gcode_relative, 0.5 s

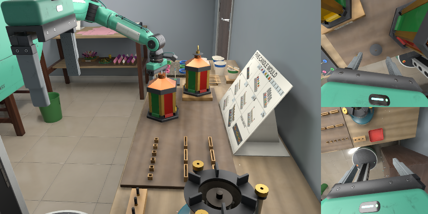R 404 -296 433, 0 0 -100, 0 -100 0, 110. L 479 522 94, 1 0 -100, -52 -86 0, 72. Base. Camera 594 -660 575, -8 89 -45, 100 7 -3

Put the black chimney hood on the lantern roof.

T2 G91 G1 X-0.1 Y-0.5 Z-38.8
